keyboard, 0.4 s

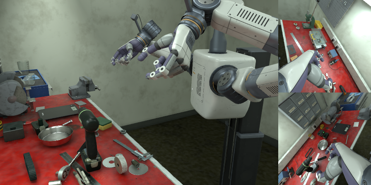R -86 175 1022, -28 52 -81, -78 37 50, 41, tips 15 7 120, 15 83 117, 6 43 74, -10 40 67, -21 39 59. L 13 108 553, -84 53 8, -17 -40 90, 42, tips 15 -6 121, 15 -83 117, 6 -43 74, -10 -40 67, -22 -39 60. Base. Camera 526, 0 30 96, 100 1 0

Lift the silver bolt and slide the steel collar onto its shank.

R> a36 f38 w24 i5 q1 x16 thumb 1 11 -6 index 1 -6 -3 L> a6 f42 w30 i1 e20 l3 x12 thumb 0 -6 -5 index 1 4 -1 little 0 0 -1
